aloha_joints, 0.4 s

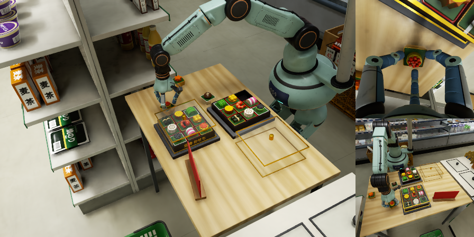R joints 10 43 69 2 58 -6, 593 -103 47, 1 0 -100, 100 -7 1, 51, tips 0 -33 146, 29 17 146, -29 17 146. Torso joints 227. Base. Camera 914 929 927, -25 -70 -67, -91 41 -10
[0.167, 0.748, 1.209, 0.032, 1.007, -0.109, 0.36, 0.000, -0.033, 0.146, 0.029, 0.017, 0.146, -0.029, 0.017, 0.146, 0.227, 0.000, 0.000, 0.000]

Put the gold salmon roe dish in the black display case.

[0.167, 0.755, 1.211, 0.032, 0.998, -0.109, 0.24, 0.000, -0.025, 0.146, 0.021, 0.012, 0.145, -0.021, 0.012, 0.146, 0.227, 0.000, 0.000, 0.000]
